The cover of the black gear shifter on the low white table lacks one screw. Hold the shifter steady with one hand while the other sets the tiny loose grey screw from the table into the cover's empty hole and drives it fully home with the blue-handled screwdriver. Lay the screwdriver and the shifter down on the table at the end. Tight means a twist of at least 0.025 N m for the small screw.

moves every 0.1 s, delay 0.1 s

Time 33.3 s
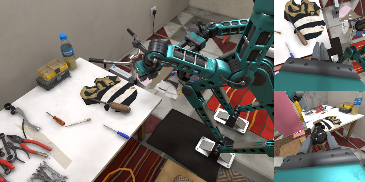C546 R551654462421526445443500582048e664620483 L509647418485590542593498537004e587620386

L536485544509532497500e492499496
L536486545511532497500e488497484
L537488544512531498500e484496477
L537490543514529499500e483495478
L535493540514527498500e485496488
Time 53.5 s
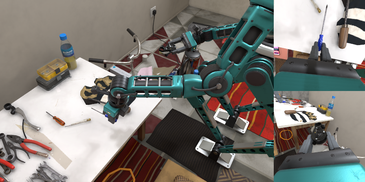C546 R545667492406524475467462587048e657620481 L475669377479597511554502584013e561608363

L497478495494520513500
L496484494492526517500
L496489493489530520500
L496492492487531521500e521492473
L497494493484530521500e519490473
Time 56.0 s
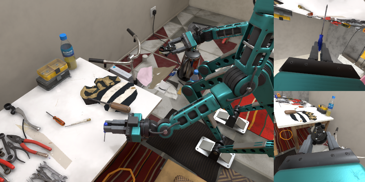C546 R545667492406524475467462587048e657620481 L470662361401507509491500400013e584619376

hold
L500500500499500500500
hold
hold
L500500500500500500509
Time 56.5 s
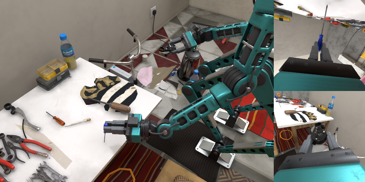C546 R545667492406524475467462587048e657620481 L470663361401507509491500400013e583619376

hold
L501501499500500499500
L502501499500500497500
L503501499500500494500
L505502500499500491500
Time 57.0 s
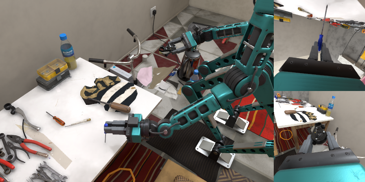C546 R545667492406524475467462587048e657620481 L471663361401510509491500400014e584619375

L506504499499501489500
L508505499499500487509
L509505499499500486500
L508505499498500486500
L507504499498501486500
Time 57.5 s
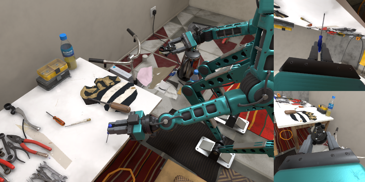C546 R545667492406524475467462587048e657620481 L474664360406533509491500400014e592615362

L508504500499501486500
L509505500499500486500
L509505500499500486500e474463459
L508505499499500486500e468461465
L508505499499500485500e467463474
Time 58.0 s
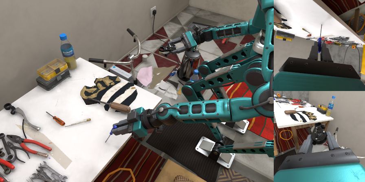C546 R545667492406524475467462587048e657620481 L479667360418556508491500400014e585599338

L508506500498501485500e467466481
L507506499498501486500e467468487
L506504499499500488500e470472492
L505503500499500490500
L503502500499500493500
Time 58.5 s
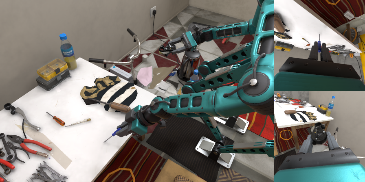C546 R545667492406524475467462587048e657620481 L483670360435576506490500400014e566579328

L502501500500500496500
L501501500500500498500
hold
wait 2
L500500500500500500490
hold
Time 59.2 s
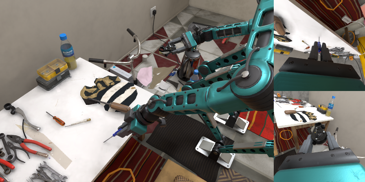C546 R545667492406524475467462587048e657620481 L484670360439579506490500400014e563577328

hold
hold
hold
L500494500
L500487500
L500479500
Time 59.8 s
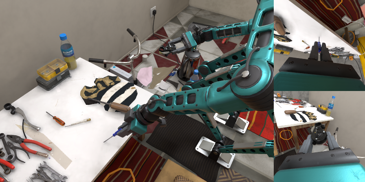C546 R545667492406524475467462587048e657620481 L484669360439579506491500400013e563576327

L501473502501499499500
L504467508503497498500
L508464516505495498500
L514466527508492496500e508488493
L519469536511489495500e521510494
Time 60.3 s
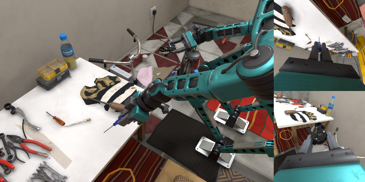C546 R545667492406524475467462587048e657620481 L486654363440580507495505400013e561561323

L523472542513487494500e525526498
L525474547514485493500
L526476550515484492500
L527478550515484491500
L527481550514483491500e488522514
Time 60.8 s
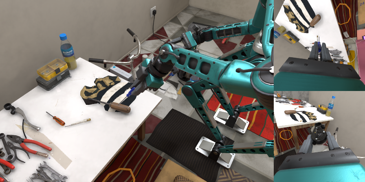C546 R545667492406524475467462587048e657620481 L499638387448584512523527407013e569571323

L527482551513483491500
L528483551513483490500
L528485551514482490500
L528487553513482489500e489543544
L528488554512482489500e488540551
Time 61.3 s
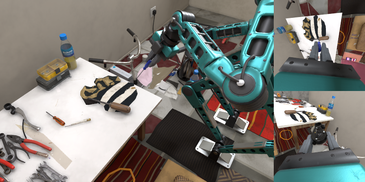C546 R545667492406524475467462587048e657620481 L514628415458589519557542430013e562590336

L529490553512481489500e494539557
L529492553512481489500e501537562
L529494553511481488500e506532564
L529496553510481487500e511525564
L529499553510481487500e522521564
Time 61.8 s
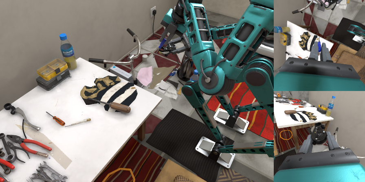C546 R545667492406524475467462587048e657620481 L530623445470592526586538465013e560610369

L529501553509481488500
L528503551508481488500
L526505548507483488500e537506550
L520507540506486491500e536502538
L514509530505490493500e517499520
